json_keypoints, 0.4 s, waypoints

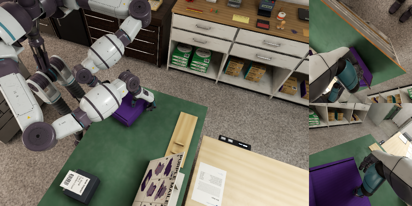R 619 -31 920, -23 -9 -97, 89 38 -24, 68, tips 21 8 153, 30 97 154, 5 96 154. L 443 -8 957, 49 75 -45, -20 59 78, 0, tips 29 -55 100, 25 -66 155, 7 -51 89. Base. Camera 903 -651 1879, -19 56 -81, 94 35 3
{"right": {"points": [646.7, -20.7, 1036.5, 580.1, -48.2, 930.9, 658.5, -14.8, 909.4], "thumb": [21.2, 8.2, 153.4], "index": [29.8, 96.8, 154.5], "middle": [5.4, 96.3, 154.2]}, "left": {"points": [384.2, -98.0, 1010.3, 440.6, -2.0, 964.6, 444.6, -13.8, 949.0], "thumb": [29.5, -54.6, 99.9], "index": [24.7, -65.7, 155.3], "middle": [7.5, -50.7, 88.7]}, "base": [0.0, 0.0, 0.000]}

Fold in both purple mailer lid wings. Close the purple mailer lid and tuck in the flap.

{"right": {"points": [644.0, -22.2, 1027.7, 587.1, -46.0, 918.4, 652.8, -18.1, 902.6], "thumb": [21.2, 26.5, 151.9], "index": [29.8, 98.6, 154.5], "middle": [5.5, 98.5, 154.7]}, "left": {"points": [347.3, -91.8, 1018.7, 406.9, 4.1, 977.0, 410.1, -7.1, 960.7], "thumb": [29.5, -54.7, 100.0], "index": [31.1, -39.2, 144.6], "middle": [6.1, -56.8, 94.5]}, "base": [0.1, -0.2, 0.000]}
